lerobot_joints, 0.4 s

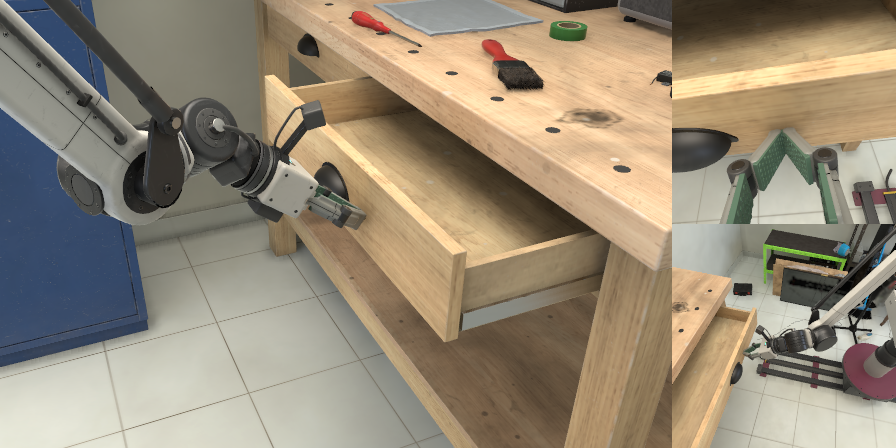R joints -31 58 144 -33 46 43, 847 379 762, 80 3 -60, 4 -100 0, 0. Torso joints 237. Camera 510 -350 1225, 34 79 -51, 92 -39 -1
{"j1.pos": -31.1, "j2.pos": 58.4, "j3.pos": 144.2, "j4.pos": -32.8, "j5.pos": 45.9, "j6.pos": 42.6, "grip.pos": 0, "t1.pos": 237.4}

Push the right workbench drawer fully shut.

{"j1.pos": -26.9, "j2.pos": 67.6, "j3.pos": 134.4, "j4.pos": -32.3, "j5.pos": 39.1, "j6.pos": 39.3, "grip.pos": 0, "t1.pos": 237.4}
